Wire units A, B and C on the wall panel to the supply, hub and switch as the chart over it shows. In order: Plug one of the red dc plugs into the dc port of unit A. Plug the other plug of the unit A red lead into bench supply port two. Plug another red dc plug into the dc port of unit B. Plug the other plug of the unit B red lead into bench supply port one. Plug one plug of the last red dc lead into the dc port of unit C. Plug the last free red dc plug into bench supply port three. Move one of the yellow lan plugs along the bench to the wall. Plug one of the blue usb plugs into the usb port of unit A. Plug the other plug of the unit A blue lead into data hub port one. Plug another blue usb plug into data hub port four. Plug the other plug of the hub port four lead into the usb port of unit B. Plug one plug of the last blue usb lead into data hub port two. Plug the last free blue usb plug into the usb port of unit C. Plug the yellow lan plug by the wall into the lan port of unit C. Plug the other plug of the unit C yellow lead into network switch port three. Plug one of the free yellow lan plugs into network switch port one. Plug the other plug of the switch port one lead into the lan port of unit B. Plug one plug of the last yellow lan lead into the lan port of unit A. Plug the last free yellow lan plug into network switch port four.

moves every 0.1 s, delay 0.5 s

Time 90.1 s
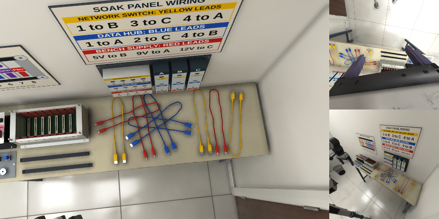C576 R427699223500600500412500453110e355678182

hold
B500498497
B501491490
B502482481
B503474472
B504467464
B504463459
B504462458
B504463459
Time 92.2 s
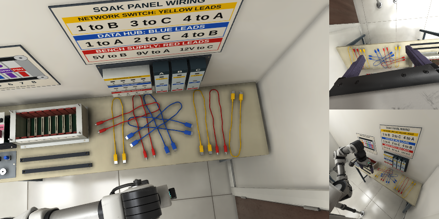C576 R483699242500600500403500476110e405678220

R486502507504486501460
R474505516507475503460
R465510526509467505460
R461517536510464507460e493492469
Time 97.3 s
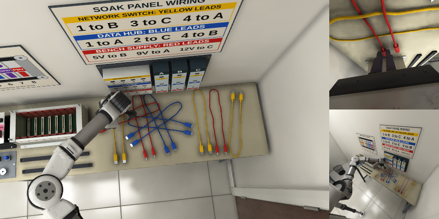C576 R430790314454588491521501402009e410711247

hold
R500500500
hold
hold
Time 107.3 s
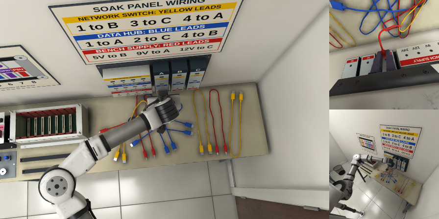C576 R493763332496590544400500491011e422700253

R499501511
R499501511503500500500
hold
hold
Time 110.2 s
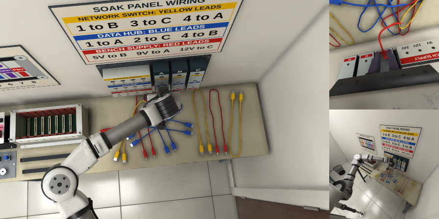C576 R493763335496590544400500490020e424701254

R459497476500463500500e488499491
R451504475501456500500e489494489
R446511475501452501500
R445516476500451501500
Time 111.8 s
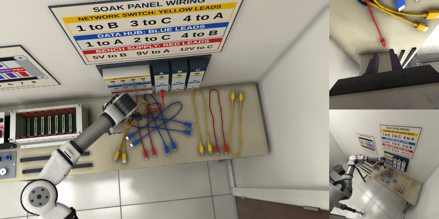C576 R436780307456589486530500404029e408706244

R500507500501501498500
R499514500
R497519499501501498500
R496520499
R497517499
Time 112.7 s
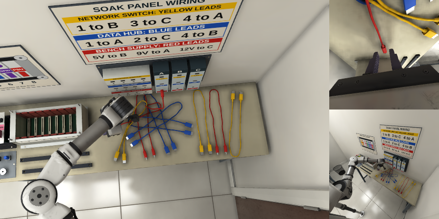C576 R433788306458590487531500405029e406711244

R500501500500500500471
hold
hold
hold
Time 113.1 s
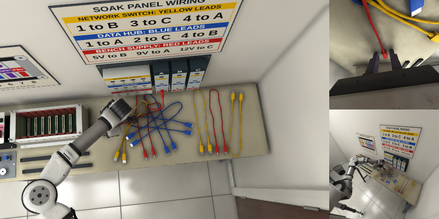C576 R433792306458590487531500405029e406714244

hold
hold
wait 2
R500496500
R500490500500501500500
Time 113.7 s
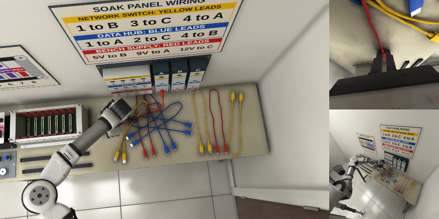C576 R433792306458590487531500405011e406714244

R503484501500505500500
R507481501500511500500
R513481503500521501500
R517483505500530501500
R520482508500536500500
R522480509500539500500
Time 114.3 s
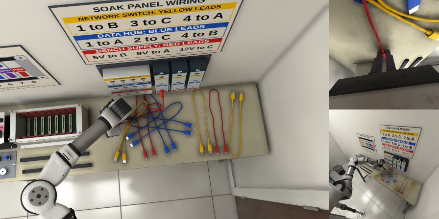C576 R433790306458590487530500404011e405713243

R523478510501540500500
R523477511501540500500
R522476513500540500500
R523476514500541500500e492495487
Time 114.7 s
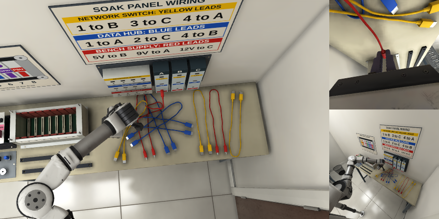C576 R439782307456590502496500400011e406707242

R523478514500541500500e491499488
R522481515500540500500e491502490
R519486517500536500500e493505494
R516491518501531500500e495509498
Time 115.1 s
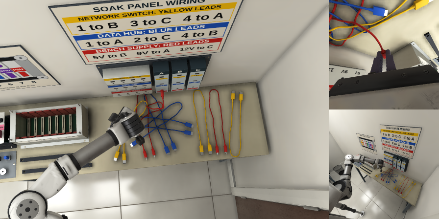C576 R448773312464589526442501418011e404700237

R511495518501522500500
R506497518500513500500
R502499515500506500500
R500500510
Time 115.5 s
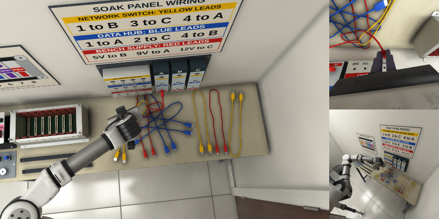C576 R457764318484589542407500463011e401699232

hold
R499500501
hold
hold
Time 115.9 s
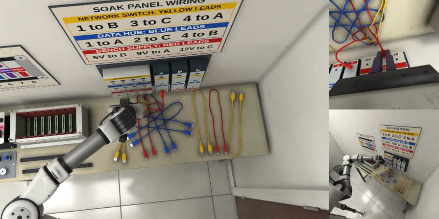C576 R461762325496589545400501491011e400702233

R499501503500500501500
R499501505500500502500
R499501506
R499501506
R499500507
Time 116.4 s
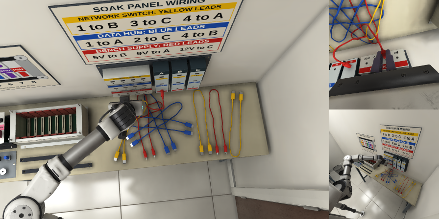C576 R461762327497589545400501491011e401703234

R500500507
R500500507501500500500
R499501508502500500500
R499501509
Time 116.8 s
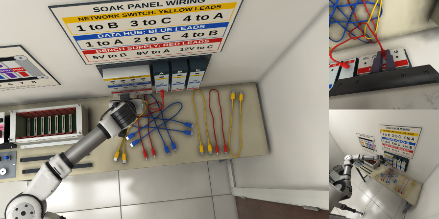C576 R461763329495589545400499491011e402703236

R499501509502500500500
R499501508
hold
hold
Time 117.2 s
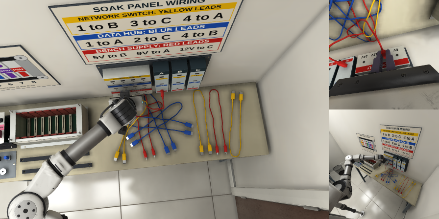C576 R461763331495589546400499491011e403703237

R499501508503500501500
R498501510
hold
hold
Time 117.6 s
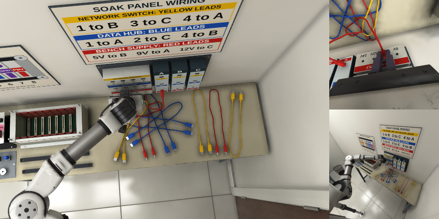C576 R461763333495589546400499491011e403704238

R499501505501500500500
R499500501500500500500
R500500499
R500500498
R500500499499500499500
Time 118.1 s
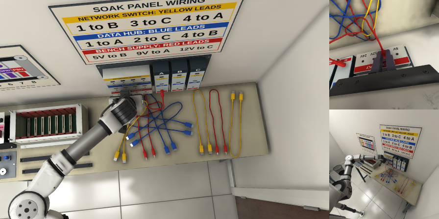C576 R461763333495588547400499491011e404703238

hold
R500500499499500500500
hold
R500500498500500500510
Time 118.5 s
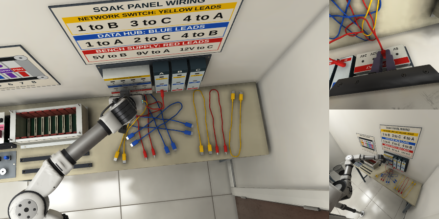C576 R461763333495588547400499491011e403703238

R500500498500500500509
hold
hold
hold
hold
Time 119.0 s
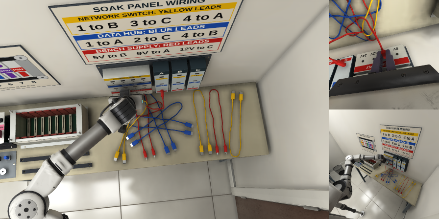C576 R461763333495589546400499491011e403703238

hold
hold
R500496497
R501492494
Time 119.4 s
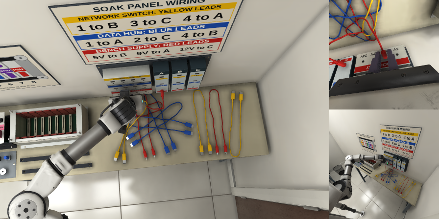C576 R461763332495589546400499491020e403703237

R501485488500498500500
R502481483500495500500
R505481477500485500500e501491496
R506486473500474500512e505496504
R508493470500464500500e512498513
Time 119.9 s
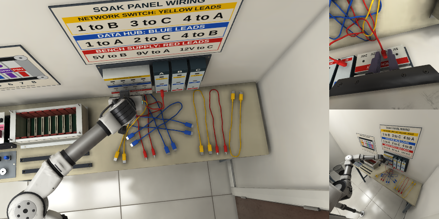C576 R461762331495589546400499491020e403703237

R510499467500457500500e518501521
R510503466500453500500e524500525
R510505467500451500500e527493523
R509507469500451500500e530488521
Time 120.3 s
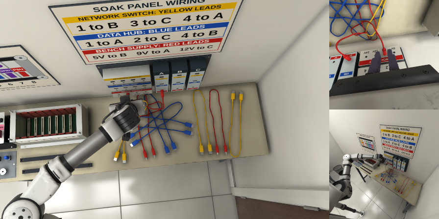C576 R462755323489589545403499477020e402699234

R510509471499452500500
R509511473499452500500
R508513474500452500500
R508515477500452500500
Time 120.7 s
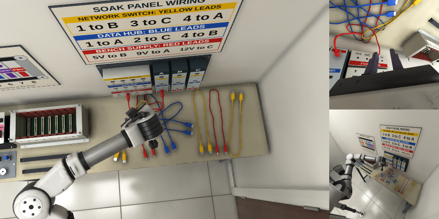C576 R466754310465589531434500425032e409698241

R508517479500452500500
R508520481500452500500e503506504
R508522483500452500500e498504500
R507525486501453500500e493510499
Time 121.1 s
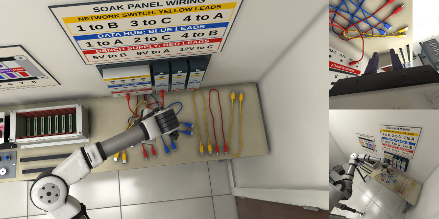C576 R469758298453589500498499400032e419696249

R506528489500455500500
R505529492500463500500
R504527494500472500500
R502522495500484500500
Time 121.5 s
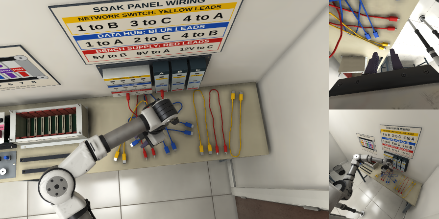C576 R472766289464588471562499422032e422700253

R500514497500494500500
R500507499
hold
R500500500
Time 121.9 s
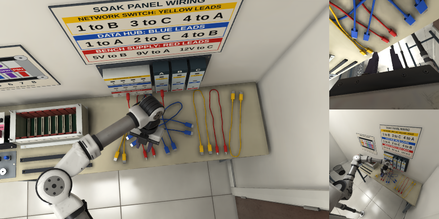C576 R475777285486588455595500469032e418705252

hold
R500500500501498500500
R500503499502491500500
R500506498503482500500
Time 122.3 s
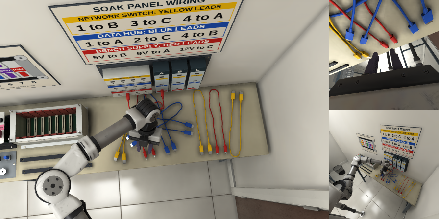C576 R475782284490588454598500479032e416709251

R499510497504473500500
R500512497505468500500
R500514497504474500500
R501515497503484500500
R501514498
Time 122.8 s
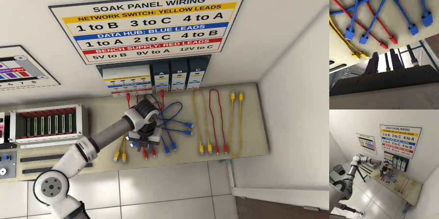C576 R475783283494589455599500487032e415708250

R500511499500498500500
R500507499
hold
hold
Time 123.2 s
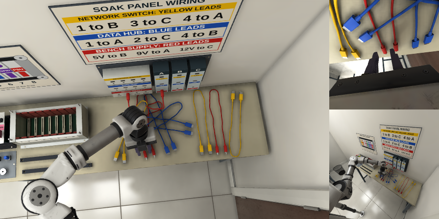C576 R475788282510592461597500525032e408709244

hold
R500500500500500500468
hold
hold
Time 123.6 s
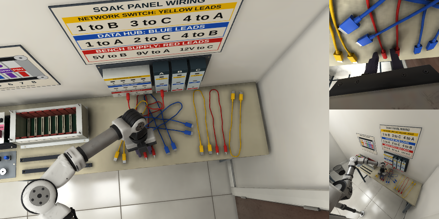C576 R475792282511592462596500528032e407711244

hold
hold
hold
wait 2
R500494500
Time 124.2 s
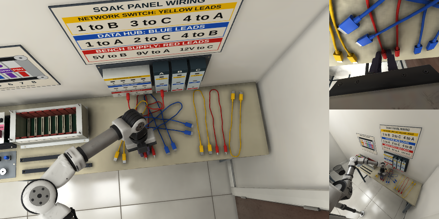C576 R475792282511592462596500528012e407711244

R501488501
R506478505500502500500
R511470511500505500500
R519465520500512500500
R526465527500521500500
R529469530500531501500
R526475529501537501500
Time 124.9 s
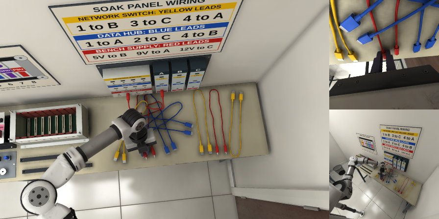C576 R475790282511592462596500528011e407710243

R522481526501541500500
R518486524501543500500
R516490522500543500500
R514492520500543500500
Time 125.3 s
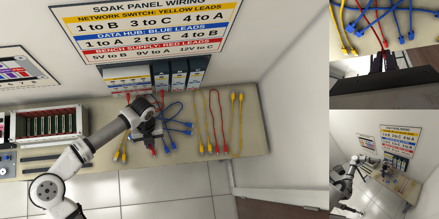C576 R483777289505592461599500512011e416705250

R512493519501543500500
R511494518501544500500
R511495517500544500500
R511496516500543499500
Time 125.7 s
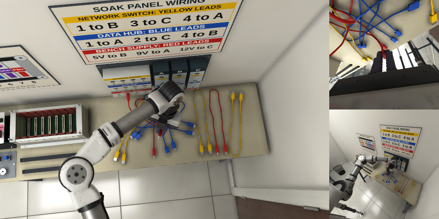C576 R492768300483592465590500456011e435704261

R509496516500543499500
R509497515500543499500
R509497514500543500500
R509498514500543500500
